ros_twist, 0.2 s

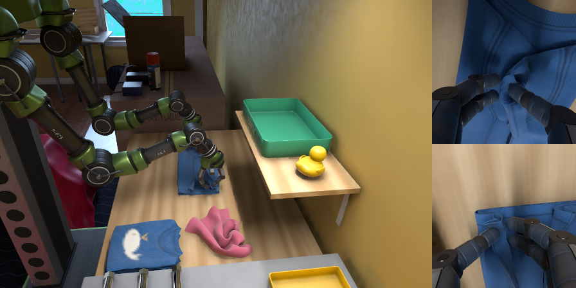R 637 -122 33, -5 0 -100, -100 3 5, 10, tips 0 -14 144, 12 13 146, -12 13 146. L 579 184 40, -5 1 -100, 98 18 -4, 9, tips 0 14 144, 12 -13 146, -12 -13 146. Base. Camera 528 -1041 776, 12 85 -51, 99 -12 2

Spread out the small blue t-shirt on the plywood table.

right_twist: {linear: {x: -0.003, y: -0.001, z: 0.004}, angular: {x: 0.00, y: 0.35, z: 0.00}}
right_gripper: {position: 0.023}
right_thumb: {thumb_x: 0.000, thumb_y: -0.016, thumb_z: 0.001}
right_index: {index_x: 0.000, index_y: 0.009, index_z: 0.001}
right_middle: {middle_x: 0.000, middle_y: 0.009, middle_z: 0.001}
left_twist: {linear: {x: -0.007, y: -0.005, z: 0.001}, angular: {x: 0.00, y: 0.35, z: 0.05}}
left_gripper: {position: 0.022}
left_thumb: {thumb_x: 0.000, thumb_y: 0.015, thumb_z: -0.001}
left_index: {index_x: 0.000, index_y: -0.015, index_z: -0.002}
left_middle: {middle_x: 0.000, middle_y: -0.017, middle_z: 0.001}
cmd_vel: {linear: {x: 0.000, y: 0.000}, angular: {z: 0.00}}
